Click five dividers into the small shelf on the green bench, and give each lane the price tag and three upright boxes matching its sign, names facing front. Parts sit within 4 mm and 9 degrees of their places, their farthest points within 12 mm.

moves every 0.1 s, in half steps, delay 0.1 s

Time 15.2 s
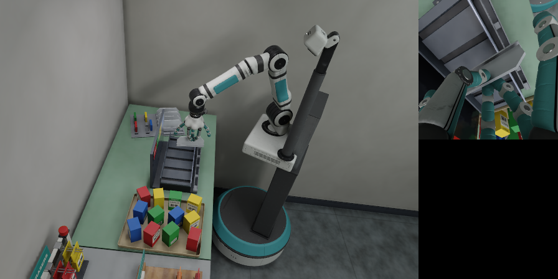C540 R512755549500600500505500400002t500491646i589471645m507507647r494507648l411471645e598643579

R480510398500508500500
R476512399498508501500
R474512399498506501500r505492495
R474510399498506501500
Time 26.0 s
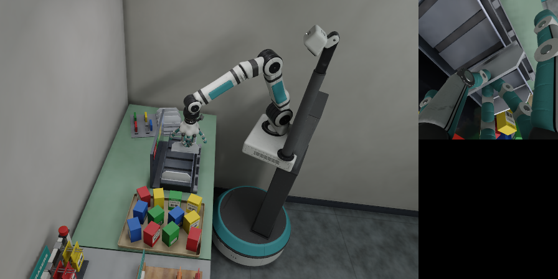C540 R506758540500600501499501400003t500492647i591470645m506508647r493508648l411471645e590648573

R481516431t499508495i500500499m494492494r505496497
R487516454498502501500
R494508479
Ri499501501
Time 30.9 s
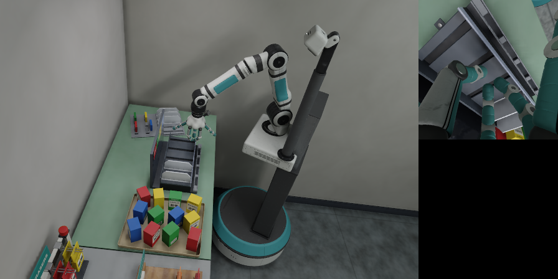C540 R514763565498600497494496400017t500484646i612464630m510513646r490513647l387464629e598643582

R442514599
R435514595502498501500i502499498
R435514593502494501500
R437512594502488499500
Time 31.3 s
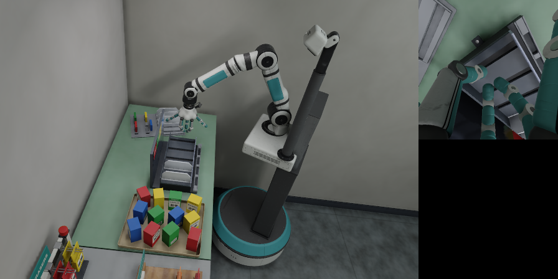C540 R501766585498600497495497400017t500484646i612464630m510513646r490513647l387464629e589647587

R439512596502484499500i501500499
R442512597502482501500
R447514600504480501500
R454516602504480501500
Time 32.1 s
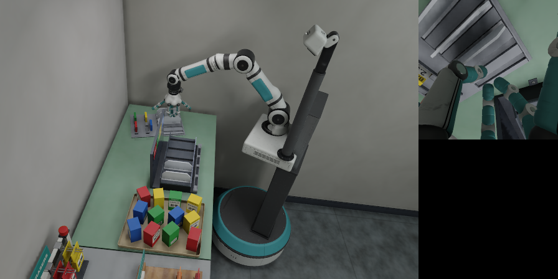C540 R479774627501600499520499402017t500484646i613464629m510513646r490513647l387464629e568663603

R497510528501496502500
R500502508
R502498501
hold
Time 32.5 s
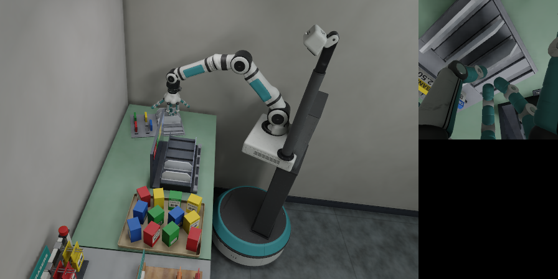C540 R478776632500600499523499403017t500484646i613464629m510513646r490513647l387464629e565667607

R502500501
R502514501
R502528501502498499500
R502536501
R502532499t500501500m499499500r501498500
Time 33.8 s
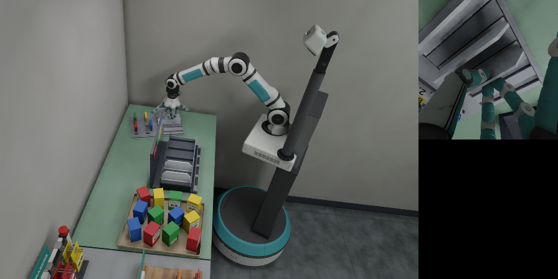C540 R478784632500600500523500403004t500490647i613464629m507508648r494508648l387464629e563670607

Rt500505497i498500502m496496496r504495495l501500501
Rt500509495i494502505m495495493r506493494l504501504
R502496501l508502506
R502480501i494502505l507502506
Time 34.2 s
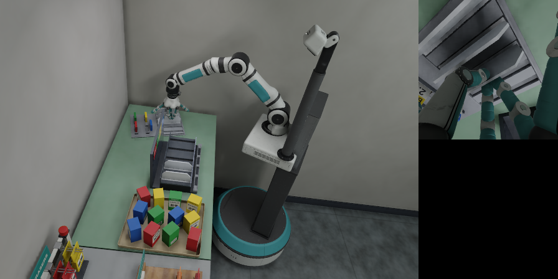C540 R478784632500600500523500403002t500490647i611464631m506507649r494506648l388464630e563670607

R505460496501502502500i494502505l506502505
R509446481t500506497i494502505l506502505
R515440458500504500500i494502504l506502505
R528442436500504500500i494502504l504501503
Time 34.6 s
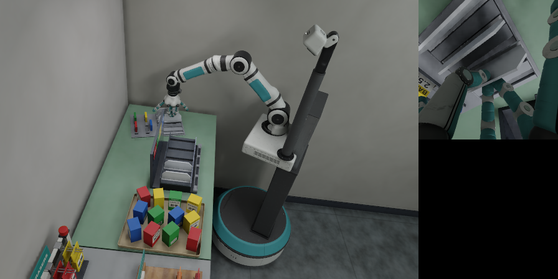C540 R479778631500600501522501403002t500491646i604466637m507508648r494507647l396466637e566666606

R540446420500506500500i493502504
R549450414500508500500i493502504
R555456414499508498500
R562462416498508499500i494502503
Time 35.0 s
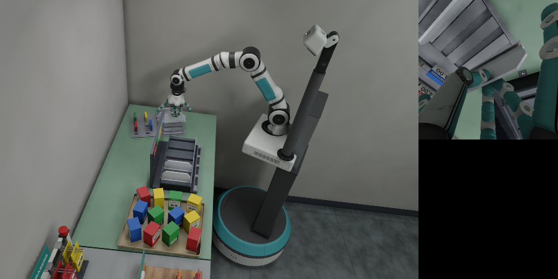C540 R486766615499600501518501402002t500491646i596469642m507507648r494507647l400467640e575656598

R564468416498510501500
R566472415500510500500
R565476413499510498500
R560482409498510499500
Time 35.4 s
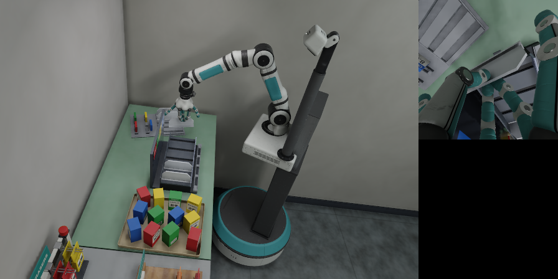C540 R499760597499600501511501401002t500491646i591471644m507507648r494507647l400467640e588647591

R550488405498510499500
R536494399500510500500
R522498394500508500500
R503502393498508499500
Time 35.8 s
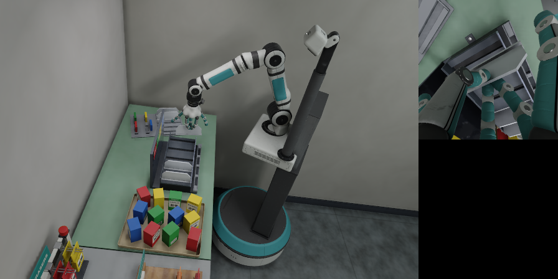C540 R509757576500600501504501400002t500491646i590471645m507507648r494507647l400467640e597643585

R488504396498508499500
R474508399498508501500
R468510407498506501500
R470512429498504501500
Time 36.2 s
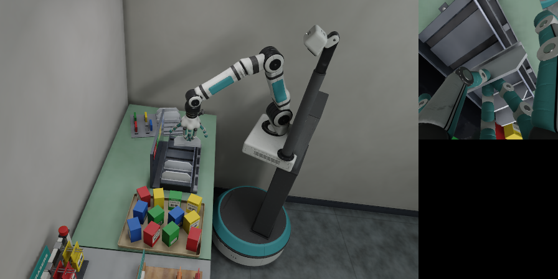C540 R507759553500600501498501400002t500491646i590471645m507507648r494507647l400467640e592646578

R477514455
R490508478498502501500
hold
hold
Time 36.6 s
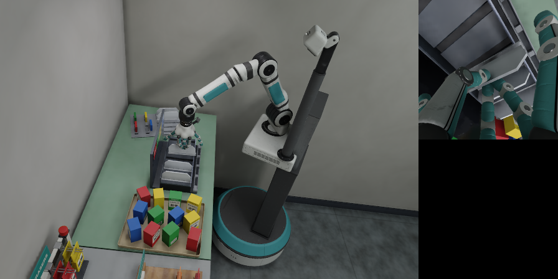C540 R501762542500600500495500400002t500491647i590471645m507507648r494507647l400467640e586650573

hold
R502504501502498506500
R501510502501496510500
R502512501501496512500
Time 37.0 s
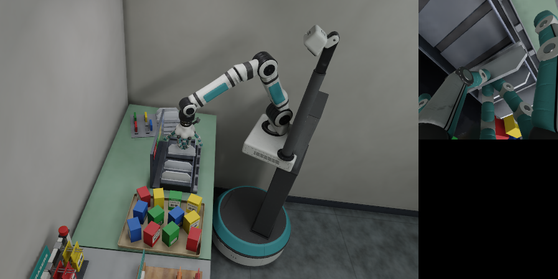C540 R501762542499600500496500400002t500491647i590471645m507507648r494507647l400467640e586650573

R502512501501496510500
R496510501
R492510502501498504500
R493516504
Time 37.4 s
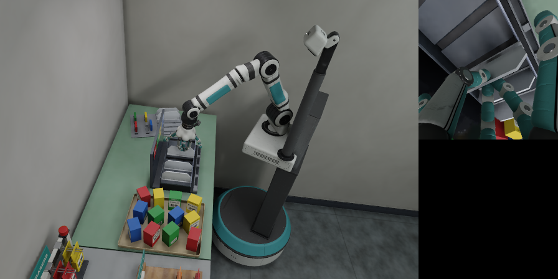C540 R501765542493600501498501400002t500491647i590471645m507507648r494507647l400467640e587649573

R501522502
R504524501
R506520500
R506518500
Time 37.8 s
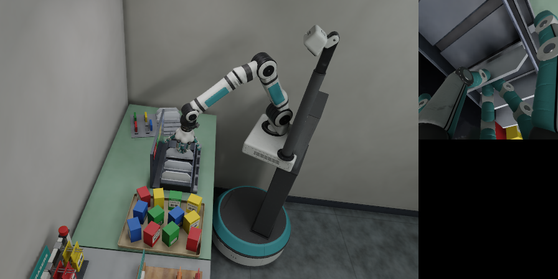C540 R500770542492600501499501400002t500491647i590471645m507507647r494507647l400467640e585651572

R504514501
R502508501
hold
hold
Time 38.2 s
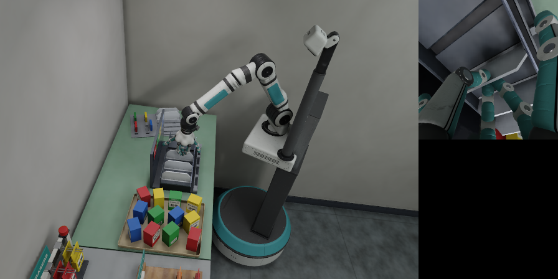C540 R500773542491600501499501400002t500491646i590471645m507507647r494507647l400467640e584652571

Rt500509495i501500500m493493494r506491494l499500499
R502502501t500516490i503499498m489487490r510485489l498499498
R502510501t500524483i502499499m485481483r515479482
R502518501i500500499l498499498
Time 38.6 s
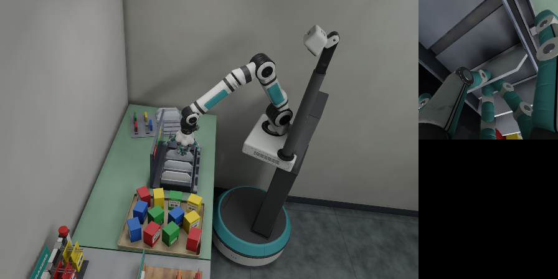C540 R500773542491600501499501400002t500492646i591470644m506507647r494506647l402468641e583652571

R502518501i498501501m485481483
R502514501t500523483r515481483l497499498
R502504501i498500501
R502494501
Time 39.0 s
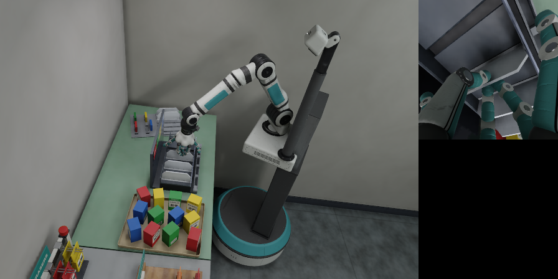C540 R500774542491600501499501400000t500493646i591471644m506507647r495506647l404468642e583652571

R502492501
hold
hold
R502496501t500512492m492490492r508490492l499500500
R502498501t500499500m500499500r500499500
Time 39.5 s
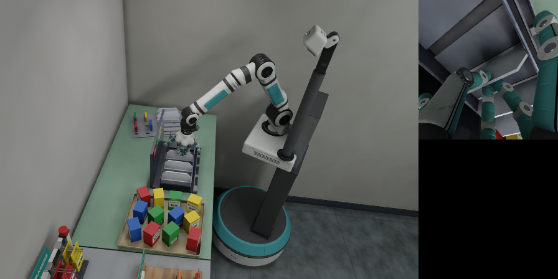C540 R500774542492600501499501400000t500492646i590470645m506507647r495506647l402468641e583652571

Rm500501500r500501500
R502496501
R503480503t500500499m500500499r500500499l501500501
R506462507t500499499m500500499r500500499
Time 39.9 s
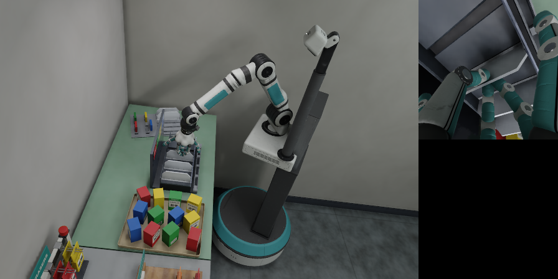C540 R500773542491600501499501400005t500490646i590470645m507509648r494508648l401468641e583652571

R516448520t500495500i502500499m502503499r498503499l500499500
R530448539t500494501i511497494m503504499r496505499l493498495
R541460563i516495491m502504500r497505500l490497492
R544474583i514496491l493498495
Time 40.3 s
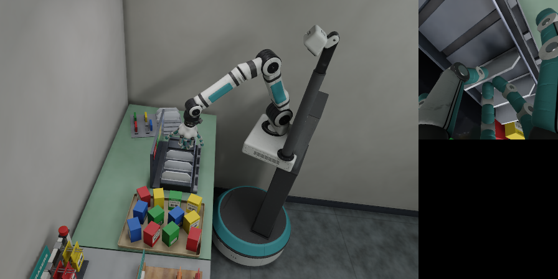C540 R504764548491600501499501400013t500485646i595469642m509512647r491511646l399467639e590647575

R534488599t500499500i512496491m500501500l496499497
R519496605t500499500i509497493l496499497
R498504604l496499496
R478506602i503499497l496499496
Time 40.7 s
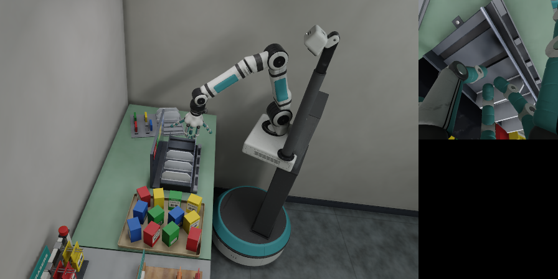C540 R509761569491600501499501400017t500484647i611464631m510513647r490513647l393465635e599643582

R463510599501498498500
R452510596501496498500i502499498l492498493
R449510593501492498500
R447510594501490498500l493498494
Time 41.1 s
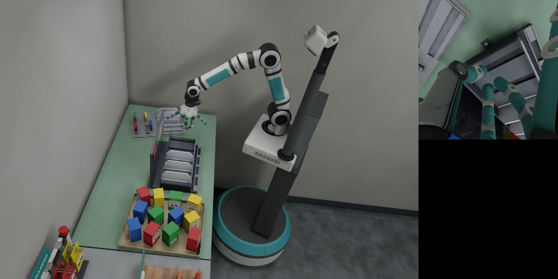C540 R501764590493600501501501400017t500484647i610464632m510513647r490513647l391465633e592645588

R447512594501488498500l498499498
R449512591501486498500i501500499
R451514593501486496500
R454514594501488496500
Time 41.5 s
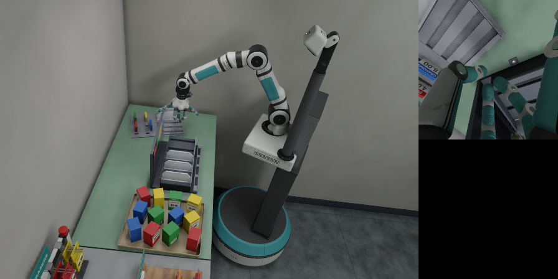C540 R489767609496600500511501401017t500484647i612463630m510513647r490513647l387463629e581652595

R456516595501488498500
R460518596501488498500
R466520595499490498500
R471522589499492498500
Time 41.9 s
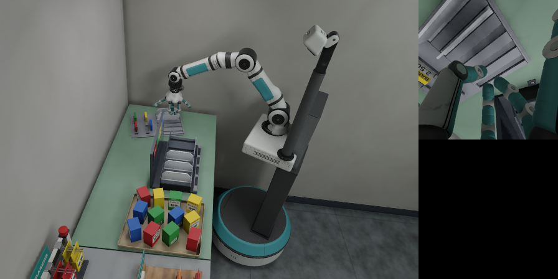C540 R480771630499600500520500402017t500484647i611464631m510513647r490513647l387463629e570661604

R482522569
R491520548502498501500
R496508524
hold
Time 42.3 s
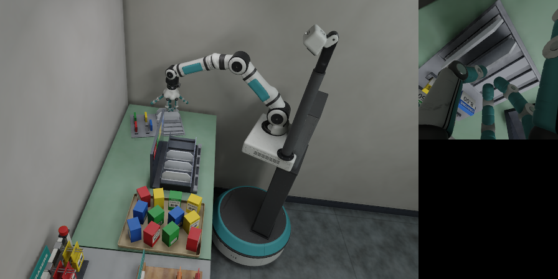C540 R476776643500600500523500403017t500484647i611464631m510513647r490513647l387463629e564670611

hold
R502498501500500500500
hold
hold
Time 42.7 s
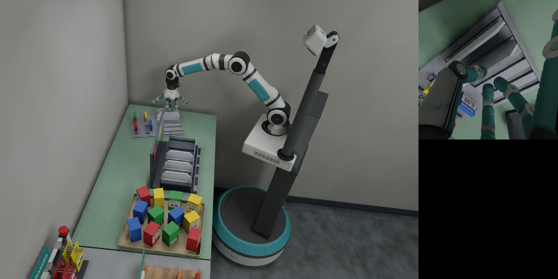C540 R476776643500600500523500403017t500484647i611464631m510513647r490513647l387463629e564670612

R504514499
R504530499498498501500
R504538499
R502534501500500500500t500502500m499499500r501498500
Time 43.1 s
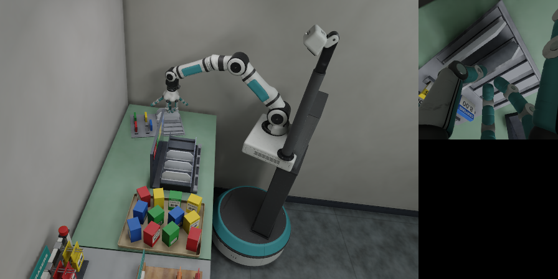C540 R476780643500600499523500403017t500484647i611464631m510513647r490513647l387463629e563672612

R502522501t500505500m497496500r503496500
Rt500505500
R504500499t500505500m497496500r504495500
Rt500505500m496495500r504495500
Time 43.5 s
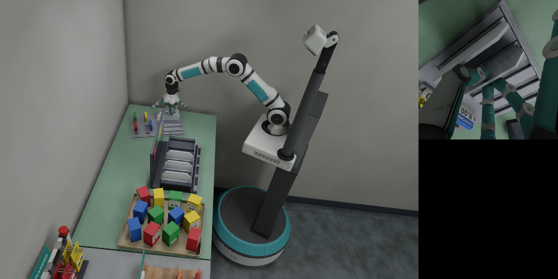C540 R476784643500600500523500403009t500488647i611464631m508510647r492510647l387463629e561674612

Rt500505500r504495500
R502498501t500502500m495494502r505494501
Rt500503498m496496499r503497497
Rt500507495i499500500m495495494r505494494l502501502
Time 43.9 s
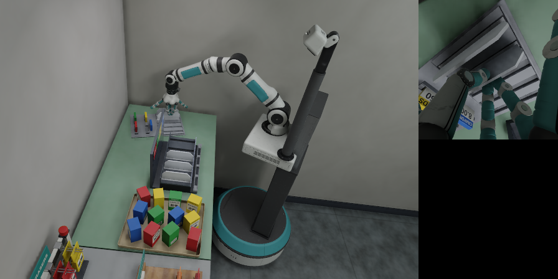C540 R476784643500600500523500403004t500490648i611464631m507508651r494507651l387463629e561674612

Rt500509495i496501504m494494492r506494493l506502506
Rt500508495i493502506l507502506
R502494501t500507496i494502505l507502506
R502478499i494502505m495494495r505493495l507502505
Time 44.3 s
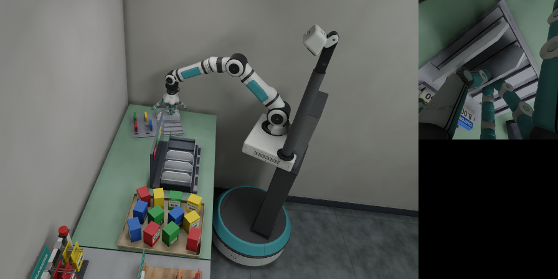C540 R476784643500600500523500403002t500492646i606465635m507508648r494507648l394466635e561674612

R503462497t500506497l505501503
R507454479
R511456457500502500500
R520456430500506500500i498501501l497500498
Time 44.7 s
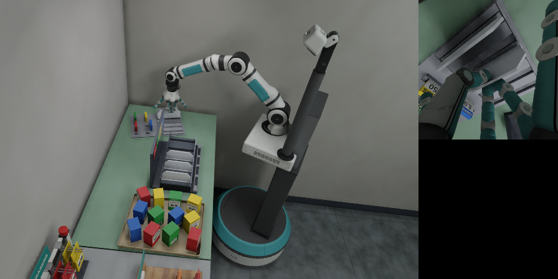C540 R476777640500600500523500403003t500492647i601467639m507508648r494507648l404468642e563671611

R530456413500508500500
R542456405500510500500
R548458406500510500500i496501502
R558462409498510499500i495502503r506493495
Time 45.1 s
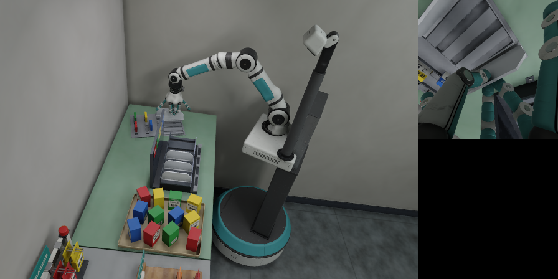C540 R483769621499600501517501401003t500492647i599468640m507508648r494507648l404469643e571660602

R565464413498510499500
R570468416498512501500i495502503m495495496
R574472417500512500500
R571478414499510498500
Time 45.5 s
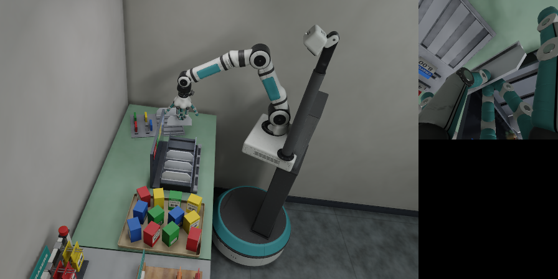C540 R496762603499600500509500400003t500492646i593470643m507508648r494507648l404469643e584650594

R562482408499510498500t500507496m494494495
R540490399498510499500
R520496393498510499500
R495502393500508500500
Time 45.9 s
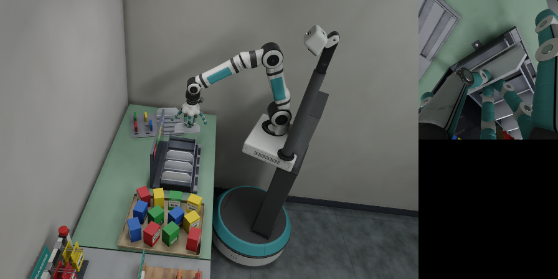C540 R507759582500600500501500400003t500492646i592470644m507508648r494507648l404469643e595644587

R481508402500508500500
R479512423
R484514449498504501500
R491508475498502501500
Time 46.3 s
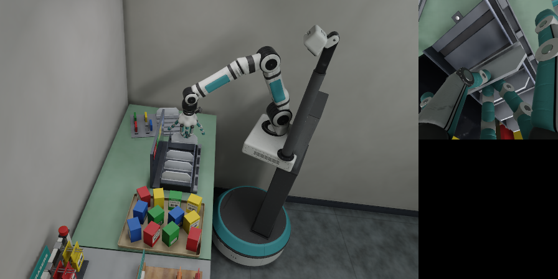C540 R503761563500600501496501400003t500492646i592470644m507508648r494508648l404469643e590646581

hold
hold
hold
R503506503498500507500
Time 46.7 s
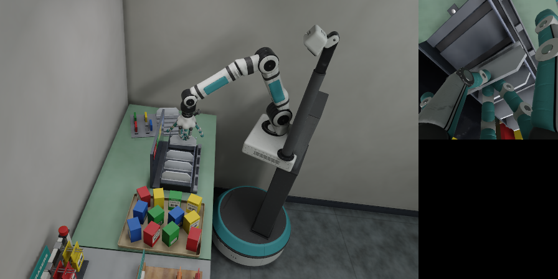C540 R502762561500600500496500400003t500492646i592470644m507508648r494508648l404469643e588648580

R503514503499498511500
R501514502499498511500r504493495
R496514501500498506500
R494518502499500504500
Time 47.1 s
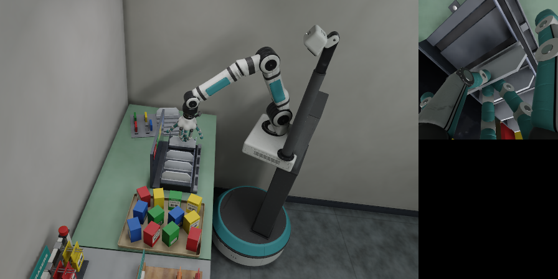C540 R502765561494600499497499400003t500492646i592470644m507508648r494508648l404469642e590647580

R497524503
R502524501
R504522501
R504520501
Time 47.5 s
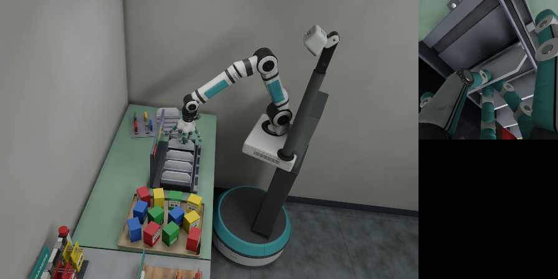C540 R501770561493600499497499400003t500492646i592470644m506508647r494508648l404469642e587648580

R504518501
R502510501
Rt500506497m493493495r504493496
hold
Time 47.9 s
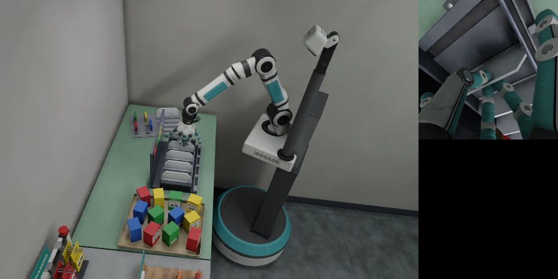C540 R501774561493600499497499400003t500492646i592470644m506508647r494508647l404469642e585649579

hold
Rt500512493i501499499m490489491r508487492l495498496
R502502501t500519486i502499498m486483485r513481485
R502510501t500523483i501500499m484480482r515479482
R502518501i499500500m484480482l496498497
R502516501i497501501
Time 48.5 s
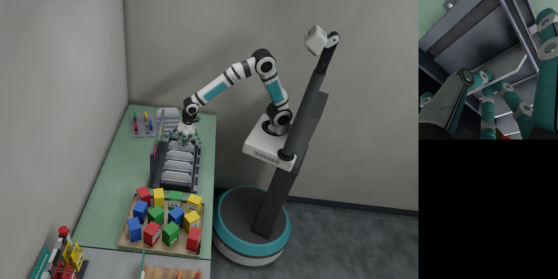C540 R501774562492600499497499400000t500493645i593470643m506507647r494507647l403469642e585649579

R502514501t500522483m486481484r515480483l497499498
R502504501i498501501
R502494501
R502494501
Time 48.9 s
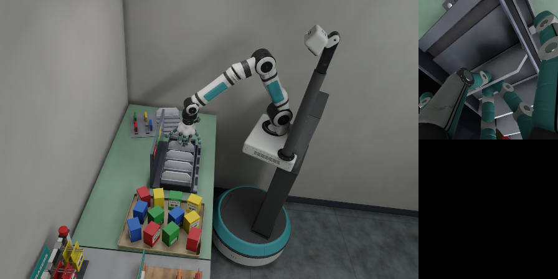C540 R501774561492600499497499400000t500493645i590471644m506507647r494507647l403468642e585649579

R502494501
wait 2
R502496501t500512492m492490492r508489492l499500499
Rt500499500m500499500r500499500l499500500
R502498501m500501500r500501500
